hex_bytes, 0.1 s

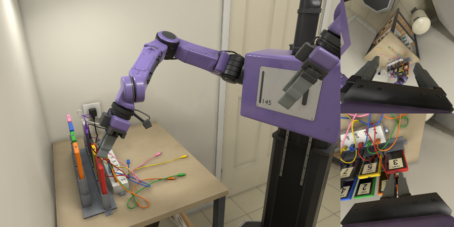R -214 377 646, -48 85 -22, 42 0 -91, 11. L 274 186 560, -45 86 24, -47 0 -88, 94. Base. Camera 1343, -1 37 93, 100 3 0

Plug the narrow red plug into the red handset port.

8028008058027F17FEFFF800800800800800800000800800800
